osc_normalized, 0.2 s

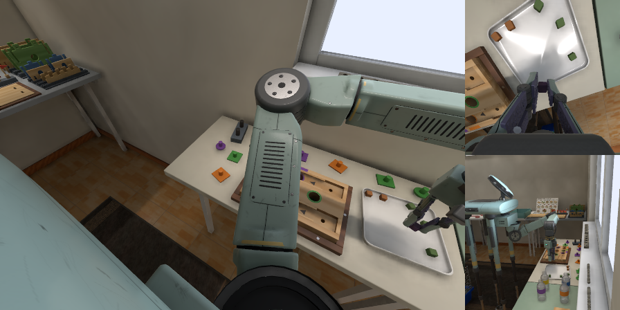R 600 -221 107, 0 0 -100, -35 -94 0, 15. Base. Camera 223 43 514, 58 37 -73, 54 -84 0

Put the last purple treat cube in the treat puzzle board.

[0.057, 0.290, 0.016, -0.005, -0.005, 0.133, 0.79, 0.000, 0.000, 0.000]
